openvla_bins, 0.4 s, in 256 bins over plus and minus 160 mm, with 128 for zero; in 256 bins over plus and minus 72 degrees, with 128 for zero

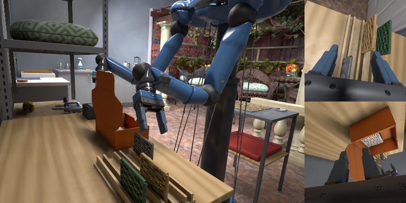R -276 -52 1008, 10 87 -48, 98 0 21, 30. L 5 84 583, 19 85 -49, -79 -16 -59, 68. Base. Camera 346, 5 -98 -20

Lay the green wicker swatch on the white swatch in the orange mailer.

128 128 128 128 128 128 81 112 149 58 136 130 117 184 128 128 128
